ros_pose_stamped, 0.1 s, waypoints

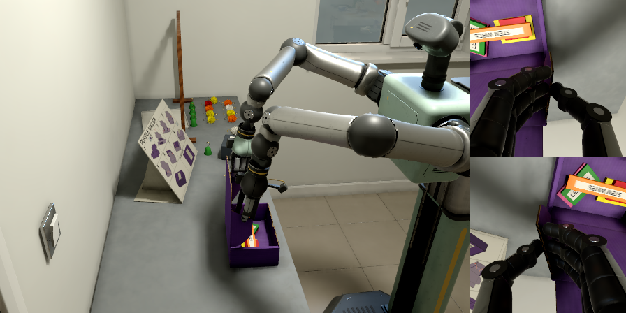R 624 -126 206, 21 1 -98, -22 98 -4, 0, tips 0 -13 144, 23 3 145, 0 5 146, -23 10 146. L 628 113 208, 21 1 -98, 24 97 6, 0, tips 0 11 145, 23 -5 145, 0 -5 147, -23 -7 146. Base. Camera 811 1121 981, -13 -86 -49, -99 14 1
right_pose: {position: {x: 0.6239, y: -0.1264, z: 0.2063}, orientation: {x: -0.110, y: 0.988, z: -0.007, w: 0.105}}
right_gripper: {position: 0.0000}
right_thumb: {thumb_x: 0.0000, thumb_y: -0.0128, thumb_z: 0.1444}
right_index: {index_x: 0.0230, index_y: 0.0033, index_z: 0.1449}
right_middle: {middle_x: 0.0000, middle_y: 0.0049, middle_z: 0.1455}
right_ring: {ring_x: -0.0230, ring_y: 0.0096, ring_z: 0.1462}
left_pose: {position: {x: 0.6276, y: 0.1130, z: 0.2077}, orientation: {x: 0.124, y: 0.987, z: 0.016, w: 0.102}}
left_gripper: {position: 0.0000}
left_thumb: {thumb_x: 0.0000, thumb_y: 0.0113, thumb_z: 0.1448}
left_index: {index_x: 0.0230, index_y: -0.0046, index_z: 0.1455}
left_middle: {middle_x: 0.0000, middle_y: -0.0055, middle_z: 0.1468}
left_ring: {ring_x: -0.0230, ring_y: -0.0073, ring_z: 0.1458}
base: {forward: 0.0000, left: 0.0000, turn_left: 0.000}

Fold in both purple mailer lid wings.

right_pose: {position: {x: 0.6232, y: -0.1135, z: 0.2064}, orientation: {x: 0.028, y: 0.994, z: 0.009, w: 0.102}}
right_gripper: {position: 0.0009}
right_thumb: {thumb_x: 0.0000, thumb_y: -0.0058, thumb_z: 0.1417}
right_index: {index_x: 0.0230, index_y: 0.0030, index_z: 0.1447}
right_middle: {middle_x: 0.0000, middle_y: 0.0018, middle_z: 0.1445}
right_ring: {ring_x: -0.0230, ring_y: 0.0060, ring_z: 0.1449}
left_pose: {position: {x: 0.6268, y: 0.0997, z: 0.2079}, orientation: {x: -0.017, y: 0.995, z: 0.001, w: 0.102}}
left_thumb: {thumb_x: 0.0000, thumb_y: 0.0025, thumb_z: 0.1410}
left_index: {index_x: 0.0230, index_y: -0.0038, index_z: 0.1452}
left_middle: {middle_x: 0.0000, middle_y: -0.0020, middle_z: 0.1457}
left_ring: {ring_x: -0.0230, ring_y: -0.0046, ring_z: 0.1451}
base: {forward: 0.0003, left: 0.0002, turn_left: -0.001}
